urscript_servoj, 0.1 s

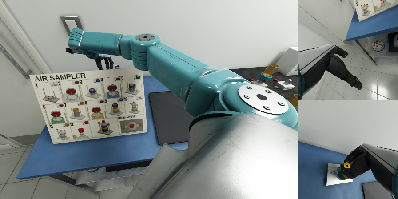R joints 97 26 -91 47 54 -93 96, 660 -375 1001, 0 0 -100, 25 -97 0, 20, tips 14 27 125, 21 62 126, 4 63 125. L joints 5 10 -13 144 0 -106 16, 364 196 892, -6 0 -100, -100 0 6, 96, tips 15 12 123, 21 -106 124, 4 -106 125. Torso joints 305. Base. Head -53 46. Camera 118 -64 1361, 42 -55 -72, -80 -61 0
servoj([1.6935, 0.4617, -1.5910, 0.8240, 0.9402, -1.6205, 1.6725]) # right
rq_move(201) # right
set_thumb([0.014, 0.027, 0.125]) # right
set_index([0.021, 0.062, 0.126]) # right
set_middle([0.004, 0.063, 0.125]) # right
servoj([0.0810, 0.1742, -0.2183, 2.5114, 0.0076, -1.8584, 0.2792]) # left
rq_move(0) # left
set_thumb([0.015, 0.012, 0.123]) # left
set_index([0.021, -0.106, 0.124]) # left
set_middle([0.004, -0.106, 0.125]) # left
set_torso([0.305])
set_base([0.000, 0.000, 0.0000])
set_head([-0.9192, 0.8005])

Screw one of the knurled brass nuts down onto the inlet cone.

servoj([1.6918, 0.5040, -1.5890, 0.9019, 0.9351, -1.5991, 1.6459]) # right
rq_move(192) # right
set_thumb([0.014, 0.025, 0.125]) # right
set_index([0.021, 0.063, 0.126]) # right
set_middle([0.004, 0.066, 0.125]) # right
set_base([0.000, 0.000, 0.0001])
